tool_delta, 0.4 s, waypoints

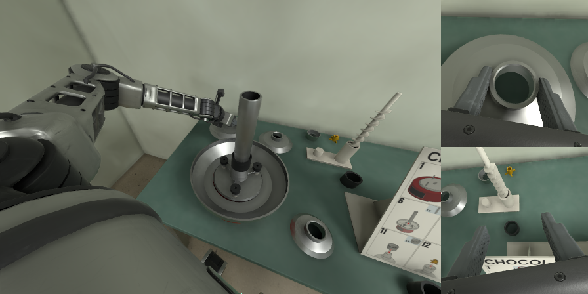R 525 137 223, 11 76 64, 98 1 -18, 63. L 46 402 578, 47 65 60, 79 0 -61, 54. Base. Head 35 45. Camera 496, 0 71 71, 100 0 0

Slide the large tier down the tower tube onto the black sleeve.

R499500500 L580550390457500536490
